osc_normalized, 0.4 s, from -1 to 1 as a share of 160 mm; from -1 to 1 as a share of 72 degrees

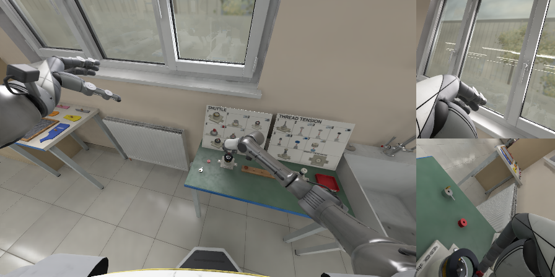R 681 -94 865, 29 -4 -96, 22 98 3, 4, tips 16 33 135, 17 59 136, 7 48 71, -11 46 63. L 495 306 1394, 77 -44 -47, -63 -66 -41, 104, tips 9 10 133, 25 -112 135, 6 -113 135, -11 -113 131. Base. Camera 135 6 1556, 69 4 -72, 5 -100 0

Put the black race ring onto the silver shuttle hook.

[0.006, -0.002, -0.070, 0.007, 0.017, -0.008, 1.00, 0.000, 0.000, 0.000, 0.000, 0.000, 0.000, 0.000, 0.000, 0.000, 0.000, 0.000, 0.000, 0.000, 0.000, 0.000, 0.000, 0.000, 0.000, -1.00, 0.000, 0.000, 0.000, 0.000, 0.000, 0.000, 0.000, 0.000, 0.000, 0.000, 0.000, 0.000, 0.000, 0.000, 0.000]
